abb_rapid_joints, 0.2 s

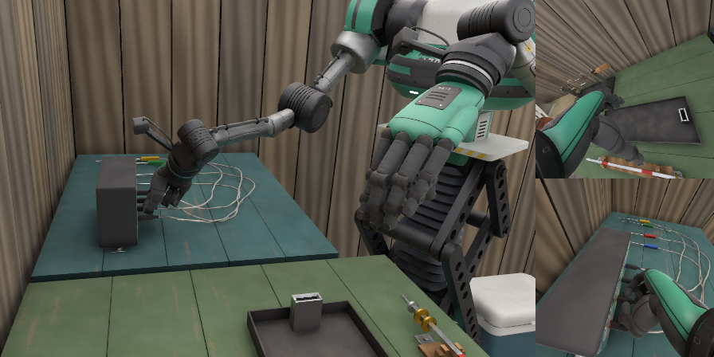R joints 45 2 -18 49 -27 -96 142, 603 -287 37, 44 -17 -88, -52 -85 -9, 1, tips 15 37 105, 18 61 108, 6 45 63, -10 43 56, -22 42 51. L joints 39 33 -18 104 32 -93 22, 548 249 240, 0 0 -100, -100 0 0, 96, tips 15 12 123, 21 -106 124, 4 -106 125, -13 -107 122, -28 -104 102. Torso joints 359. Base. Camera 985 509 422, -63 -71 -33, -76 65 7
T_ROB_R: MoveAbsJ [44.8,1.7,-18.1,48.7,-26.8,-96.0,142.2], vmax, fine, tool0;
T_ROB_R: g_MoveTo 0.7;
T_ROB_R: Set_thumb [14.8,37.2,104.6];
T_ROB_R: Set_index [18.0,60.9,108.4];
T_ROB_R: Set_middle [6.1,44.9,63.0];
T_ROB_R: Set_ring [-9.9,42.9,56.3];
T_ROB_R: Set_little [-21.8,42.0,51.2];
T_ROB_L: MoveAbsJ [39.3,33.5,-17.5,104.3,32.0,-93.2,22.4], vmax, fine, tool0;
T_ROB_L: g_MoveTo 96.0;
T_ROB_L: Set_thumb [15.1,12.0,123.1];
T_ROB_L: Set_index [21.1,-105.6,124.2];
T_ROB_L: Set_middle [4.0,-106.2,125.3];
T_ROB_L: Set_ring [-12.6,-106.9,121.5];
T_ROB_L: Set_little [-28.1,-104.4,102.2];
Set_torso [359.1];
Set_base [0.0,0.0,0.0];

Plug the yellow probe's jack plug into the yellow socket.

T_ROB_R: MoveAbsJ [44.8,1.7,-18.1,48.7,-26.7,-96.0,142.2], vmax, fine, tool0;
T_ROB_R: g_MoveTo 5.2;
T_ROB_R: Set_thumb [14.8,33.2,104.6];
T_ROB_R: Set_index [18.0,64.9,108.4];
T_ROB_R: Set_middle [6.1,45.1,63.5];
T_ROB_R: Set_ring [-10.0,43.1,56.0];
T_ROB_R: Set_little [-21.2,41.3,51.9];
Set_base [0.1,0.0,0.0];
